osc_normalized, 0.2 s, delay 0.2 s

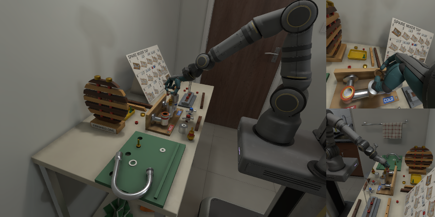R 516 -39 152, 25 35 -90, 82 -58 0, 13, tips 14 21 91, 14 56 92, 5 37 56. Base. Camera 303 693 493, 27 -83 -49, -94 -34 6

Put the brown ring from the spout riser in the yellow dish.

[0.283, 0.055, -0.031, -0.006, 0.007, 0.006, 0.77, 0.000, 0.000, 0.000, 0.000, 0.000, 0.000, 0.000, 0.000, 0.000, 0.000, 0.000, 0.000]
